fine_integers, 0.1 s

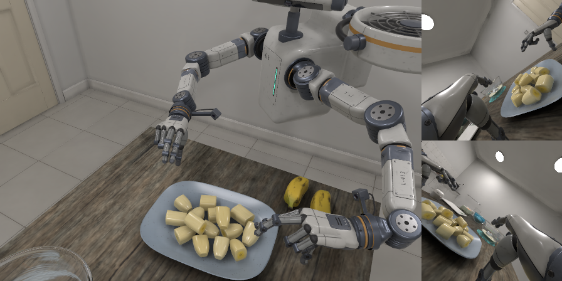R 507 297 851, 36 66 -66, 22 62 75, 96, tips 16 -33 113, 24 106 124, 6 106 125, -10 41 66, -21 39 60. L 352 601 850, 72 -15 -68, -63 27 -73, 96, tips 16 30 114, 24 -106 124, 7 -106 125, -10 -40 66, -21 -39 59. Camera 589 928 1390, -23 -77 -60, -96 28 0
50658,29716,85111,5223,26075,11572,9600,1611,-3300,11257,2366,10616,12411,637,10624,12542,-955,4051,6642,-2101,3896,5959,35165,60053,84999,-14291,20122,-7869,9600,1646,3037,11399,2391,-10559,12436,655,-10634,12513,-961,-4036,6609,-2132,-3925,5946

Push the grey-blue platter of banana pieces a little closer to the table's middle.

49311,28436,89164,5202,26078,11569,9600,1505,-1444,12200,2360,10575,12400,631,10644,12539,-958,4059,6647,-2122,3940,5914,34633,58336,89114,-14284,20118,-7881,9600,1581,1394,12261,2394,-10562,12452,648,-10678,12520,-962,-4037,6622,-2110,-3903,5937
